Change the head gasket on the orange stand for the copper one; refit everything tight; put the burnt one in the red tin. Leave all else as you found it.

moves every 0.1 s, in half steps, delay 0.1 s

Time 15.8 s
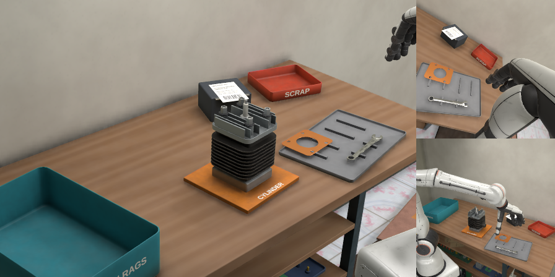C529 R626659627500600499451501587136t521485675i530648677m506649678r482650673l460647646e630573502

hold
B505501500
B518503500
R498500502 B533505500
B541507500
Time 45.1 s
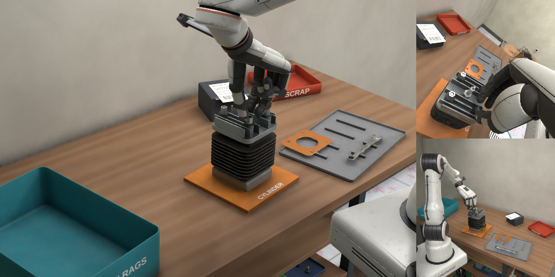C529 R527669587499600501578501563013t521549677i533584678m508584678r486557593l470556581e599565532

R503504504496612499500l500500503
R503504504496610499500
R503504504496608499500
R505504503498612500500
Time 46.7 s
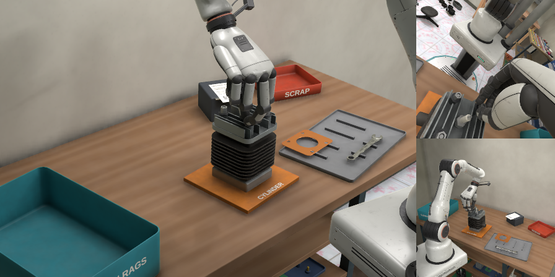C529 R527673588499600500576500435002t521555677i534579678m509579677r486557589l470557580e581576552

R501500496502394500500t501510497i499495499r500500496l500501497
R503498495502392500500t501511496r499501496l500501497
R504498497502392498500r499501496l500501497
R504498497504390499500r500501496l500501497
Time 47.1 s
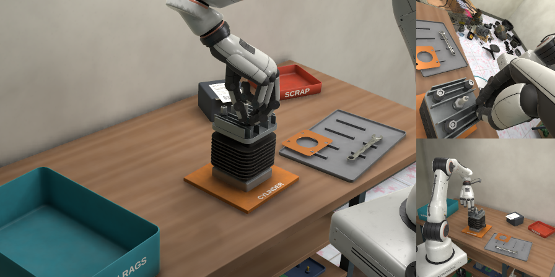C529 R527673587499600499600501501001t521555676i534578678m509578678r486558585l470558576e582573544

R504498497504394499500r500501496l500501497
R506496497504394499500
R504496497502390502500r499502498l500500498
R506494499502394502500
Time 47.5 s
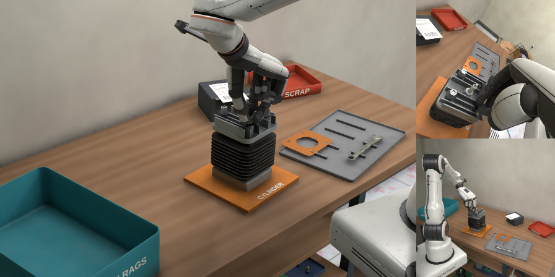C529 R527673587500600499568501573001t521555676i534578678m509578677r486559581l469559573e596566533

R506494499502394502500
R504494501503398504500r500502499
R504492501503404504500
R504490501503416504500
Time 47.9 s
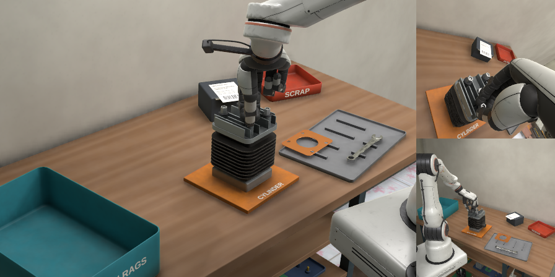C529 R528673586501600499487501599001t521555676i534578678m509578678r486561580l469559572e624562524

R504492501501426504500
R503490504501448504500
R501490504501478504500
R501492504501496504500t501511497i499494498m500496498
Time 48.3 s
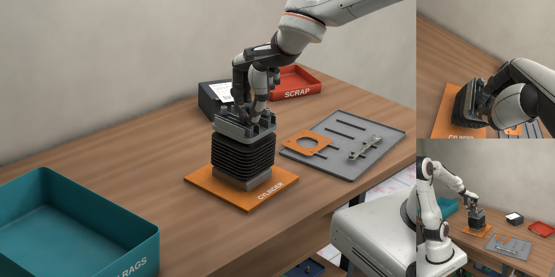C529 R528673586501600500450501586001t522556676i534579678m509578678r486561579l469559572e632563520

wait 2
Rt500506498i499497499m500498499
R500494502t500500499i499500500m500501500
R500492502t500499500i500501500
R500488502t500499500i500502500m500502500
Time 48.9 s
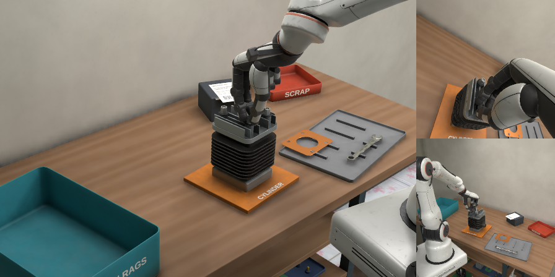C529 R528673586500600500449500586003t522554676i534579678m509578678r486561579l469559572e633563519

R500484502t500499500i500503500m500502500
R502484500498504500500t500498500i500504500m500503500
R502490500498528500500t500496500i500504500m500504500r500499502l500499502
R500496500500554500500i500502500r500500505l501497508
